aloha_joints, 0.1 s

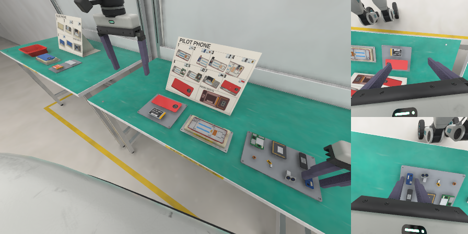R joints 105 79 -111 116 -90 83 -131, 379 -381 39, 0 0 -100, 22 98 0, 37. L joints -48 138 52 75 121 -92 23, 519 335 235, 0 0 -100, 0 100 0, 128. Torso joints 297. Base. Camera 144 24 463, 62 20 -76, 31 -95 0
[-0.832, 2.411, 0.903, 1.308, 2.108, -1.599, 0.404, 1.00, 1.828, 1.374, -1.935, 2.017, -1.572, 1.450, -2.287, 0.29, 0.297, 0.000, 0.000, 0.000]

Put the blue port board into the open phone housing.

[-0.832, 2.411, 0.903, 1.308, 2.108, -1.599, 0.404, 1.00, 1.808, 1.373, -1.942, 2.015, -1.586, 1.426, -2.285, 0.29, 0.297, 0.000, 0.000, 0.000]
